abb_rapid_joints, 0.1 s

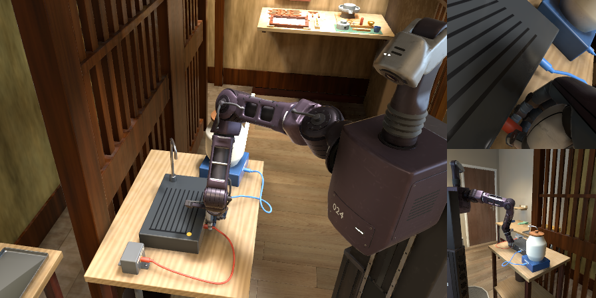R joints 55 78 -120 104 -135 59 2, 214 -447 35, 15 10 -98, -57 -80 -17, 6, tips 13 30 103, 20 51 106, 5 48 105, -9 36 47, -19 35 42. Torso joints 830. Base. Camera 618 391 980, -38 -73 -57, -89 45 2
MoveAbsJ [54.6,77.6,-120.4,103.7,-134.8,59.5,1.6], vmax, fine, tool0;
g_MoveTo 6.2;
Set_thumb [13.3,30.4,103.4];
Set_index [20.2,50.6,105.8];
Set_middle [4.8,47.8,105.1];
Set_ring [-8.8,35.8,46.9];
Set_little [-18.8,35.2,42.4];
Set_torso [829.8];
Set_base [0.0,0.0,0.0];

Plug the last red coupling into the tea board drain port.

MoveAbsJ [54.5,77.5,-120.5,103.7,-134.9,59.5,1.8], vmax, fine, tool0;
g_MoveTo 0.0;
Set_thumb [22.1,77.4,64.9];
Set_index [14.1,20.1,87.9];
Set_middle [3.0,21.7,86.9];
Set_ring [-8.9,36.0,46.7];
Set_little [-17.7,34.4,43.1];
Set_base [-0.3,0.1,0.0];
